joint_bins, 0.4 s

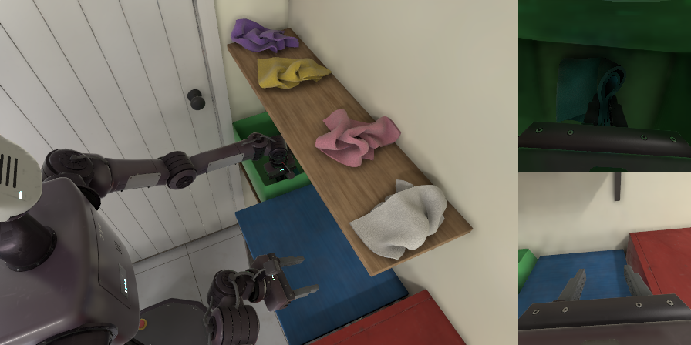R joints 31 48 -42 136 -41 -79 100, 510 -129 1032, 88 0 -47, 0 -100 0, 63. L joints 48 13 1 29 -26 -69 -75, 665 335 734, 11 0 -99, -99 0 -11, 14. Torso joints 721. Base. Camera 335 -364 1800, 20 58 -79, 93 -38 -5

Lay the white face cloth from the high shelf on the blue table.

128 128 128 128 128 128 128 147 129 128 130 129 126 122 129 129 128 128 128 128
